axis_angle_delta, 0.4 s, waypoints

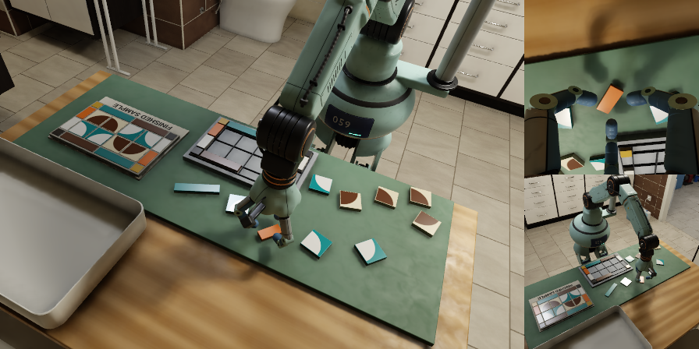R 588 -35 881, 0 0 -100, -63 -78 0, 45, tips 0 -30 132, 27 15 133, -26 15 133. Base. Camera 1034 91 1516, -65 -23 -72, -42 90 9

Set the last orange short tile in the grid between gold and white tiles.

position: -0.2 -0.2 -2.0; rotation: -0.11 -0.66 0.74 0.2; thumb: 0.0 -0.1 0.1; index: 0.0 0.0 0.0; middle: 0.0 0.0 0.0
base: 0.0 0.0 0.0
